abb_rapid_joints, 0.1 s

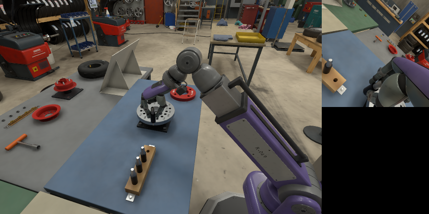R joints 14 132 65 10 -96 -12, 556 -78 132, 0 0 -100, 100 4 0, 12, tips 16 34 122, 24 61 122, 6 61 122, -8 28 64, -17 31 56. Torso joints 350. Camera 441 361 492, 16 -79 -59, -98 -19 -1
MoveAbsJ [14.0,131.7,64.9,9.8,-95.6,-11.9], vmax, fine, tool0;
g_MoveTo 11.8;
Set_thumb [15.8,34.2,121.9];
Set_index [23.8,61.1,122.4];
Set_middle [6.4,61.1,122.4];
Set_ring [-7.6,28.3,64.4];
Set_little [-16.6,30.7,56.5];
Set_torso [350.1];

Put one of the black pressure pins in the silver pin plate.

MoveAbsJ [21.5,131.5,83.7,14.0,-96.6,-17.6], vmax, fine, tool0;
g_MoveTo 0.0;
Set_thumb [16.7,43.4,118.8];
Set_index [22.8,56.1,121.2];
Set_middle [6.2,56.8,120.6];
Set_ring [-7.9,28.4,63.2];
Set_little [-16.0,30.8,57.3];
